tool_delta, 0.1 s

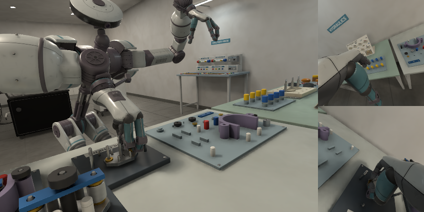R -89 218 449, 3 100 -5, 60 -6 -80, 2, tips 24 41 133, 27 73 136, 9 55 79. L 248 -106 1103, 0 100 0, -83 0 55, 119, tips 22 14 152, 30 -130 154, 6 -130 154. Camera 241, -2 23 97, 100 7 0

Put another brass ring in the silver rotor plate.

R500499503500500500498t501506498i501495497m500500500 L500500500
